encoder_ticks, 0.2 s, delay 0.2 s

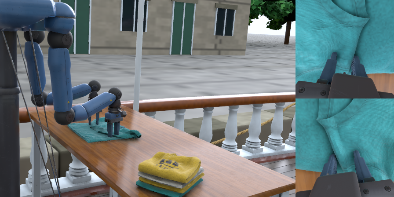R joints -13 -2 112 0 -110 -96, 409 -143 18, 0 0 -100, 95 32 0, 40. L joints -18 -1 112 0 -110 -92, 403 110 18, 0 0 -100, -94 34 0, 35. Torso joints 666. Base. Camera -476 -1854 612, 53 83 -20, 85 -53 6
1904,2030,3320,2045,791,956,40,1842,2033,3317,2049,796,1005,35,666,0,0,2048

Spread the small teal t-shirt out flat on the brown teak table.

1904,2038,3313,2046,790,956,24,1841,2040,3309,2049,797,1006,24,666,0,0,2048
